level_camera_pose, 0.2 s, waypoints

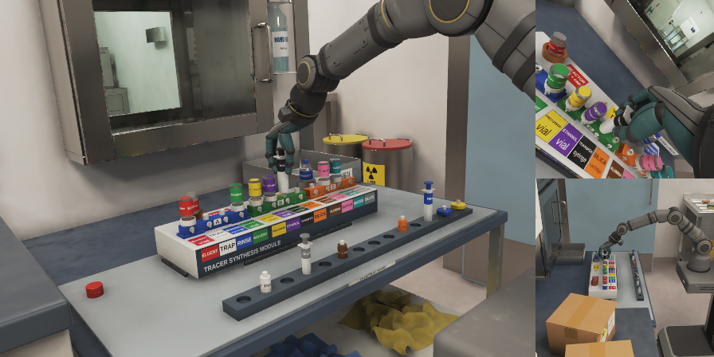R 14 218 936, 0 100 1, -61 -1 79, 14, tips 10 23 104, 21 49 105, 8 51 105. Base. Camera 1145, -2 25 97, 100 7 0
R503554484500600501439499579014t500500500i500500500m500500500 B500500500

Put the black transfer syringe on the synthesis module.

R503554484500600500439500579018t501498500i500502500m501502500
